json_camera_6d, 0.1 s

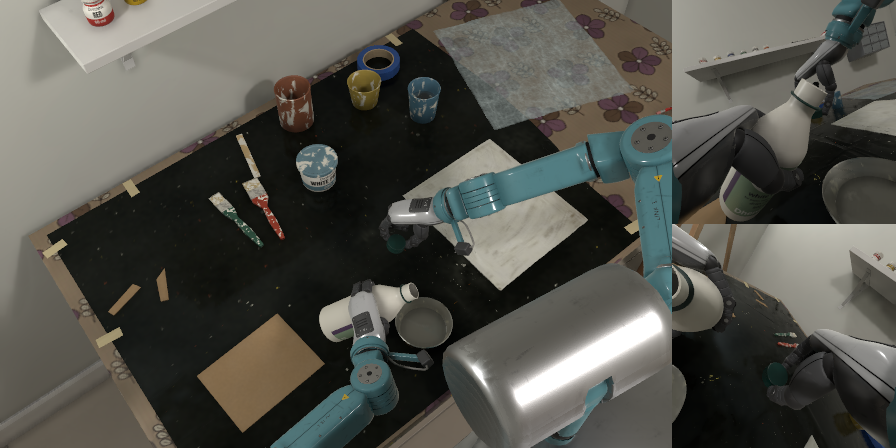R 123 31 1327, -14 53 83, -94 -34 6, 15, tips 16 28 124, 15 69 125, 6 45 63. L 77 151 1277, 24 -6 97, 44 90 -6, 36, tips 15 -17 122, 21 -71 122, 6 -67 127. Camera 1222, -6 -58 -81
{"right": {"position": [0.123, 0.031, 1.327], "rotation": [-0.317, 0.774, -0.548, -0.939, -0.339, 0.063], "gripper": 0.015, "thumb": [0.016, 0.028, 0.124], "index": [0.015, 0.069, 0.125], "middle": [0.006, 0.045, 0.063]}, "left": {"position": [0.077, 0.151, 1.277], "rotation": [0.866, -0.438, -0.240, 0.438, 0.897, -0.056], "gripper": 0.036, "thumb": [0.015, -0.017, 0.122], "index": [0.021, -0.071, 0.122], "middle": [0.006, -0.067, 0.127]}}

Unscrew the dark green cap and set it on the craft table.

{"right": {"position": [0.144, 0.022, 1.373], "rotation": [-0.319, 0.815, -0.483, -0.943, -0.324, 0.075], "gripper": 0.000, "thumb": [0.017, 0.045, 0.119], "index": [0.017, 0.053, 0.121], "middle": [0.006, 0.044, 0.064]}, "left": {"position": [0.073, 0.156, 1.284], "rotation": [0.917, -0.370, -0.150, 0.373, 0.928, -0.006], "gripper": 0.022, "thumb": [0.020, -0.062, 0.107], "index": [0.020, -0.054, 0.119], "middle": [0.005, -0.042, 0.117]}}
